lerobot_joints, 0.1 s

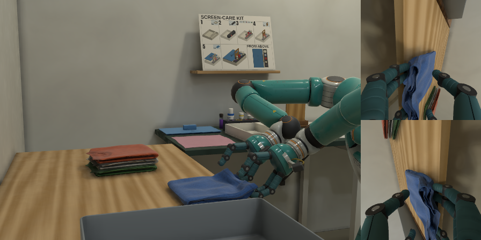R joints 111 52 -91 124 21 -87 -71, 585 -62 43, 87 4 -50, -50 2 -87, 46, tips 0 -32 146, 12 31 147, -12 31 147. L joints 123 50 -105 124 -156 84 120, 584 60 44, 87 -3 -50, 50 2 87, 46, tips 0 32 145, 12 -31 147, -12 -31 147. Torso joints 352. Base. Camera 1061 978 357, -30 -94 -14, -95 30 0
{"right_j1.pos": 111.4, "right_j2.pos": 52.0, "right_j3.pos": -91.3, "right_j4.pos": 124.2, "right_j5.pos": 20.7, "right_j6.pos": -86.7, "right_j7.pos": -70.7, "right_grip.pos": 37, "right_thumb_x.pos": 0.0, "right_thumb_y.pos": -31.7, "right_thumb_z.pos": 145.7, "right_index_x.pos": 11.5, "right_index_y.pos": 31.5, "right_index_z.pos": 146.8, "right_middle_x.pos": -11.5, "right_middle_y.pos": 31.4, "right_middle_z.pos": 146.9, "left_j1.pos": 123.2, "left_j2.pos": 49.6, "left_j3.pos": -104.7, "left_j4.pos": 123.7, "left_j5.pos": -155.7, "left_j6.pos": 83.7, "left_j7.pos": 119.8, "left_grip.pos": 37, "left_thumb_x.pos": 0.0, "left_thumb_y.pos": 32.0, "left_thumb_z.pos": 145.4, "left_index_x.pos": 11.5, "left_index_y.pos": -31.3, "left_index_z.pos": 146.8, "left_middle_x.pos": -11.5, "left_middle_y.pos": -31.4, "left_middle_z.pos": 146.7, "t1.pos": 351.6, "forward.pos": 0.0, "left.pos": 0.0, "turn_left.pos": 0.0}

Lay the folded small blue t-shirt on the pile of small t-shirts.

{"right_j1.pos": 111.7, "right_j2.pos": 52.2, "right_j3.pos": -91.1, "right_j4.pos": 123.5, "right_j5.pos": 20.9, "right_j6.pos": -85.9, "right_j7.pos": -71.2, "right_grip.pos": 36, "right_thumb_x.pos": 0.0, "right_thumb_y.pos": -32.1, "right_thumb_z.pos": 145.4, "right_index_x.pos": 11.5, "right_index_y.pos": 30.0, "right_index_z.pos": 146.5, "right_middle_x.pos": -11.5, "right_middle_y.pos": 30.8, "right_middle_z.pos": 147.0, "left_j1.pos": 124.3, "left_j2.pos": 49.5, "left_j3.pos": -105.8, "left_j4.pos": 123.0, "left_j5.pos": -155.6, "left_j6.pos": 82.7, "left_j7.pos": 120.4, "left_grip.pos": 36, "left_thumb_x.pos": 0.0, "left_thumb_y.pos": 31.4, "left_thumb_z.pos": 145.9, "left_index_x.pos": 11.5, "left_index_y.pos": -30.7, "left_index_z.pos": 146.8, "left_middle_x.pos": -11.5, "left_middle_y.pos": -30.4, "left_middle_z.pos": 146.7, "t1.pos": 349.9, "forward.pos": -0.1, "left.pos": 0.0, "turn_left.pos": 0.0}
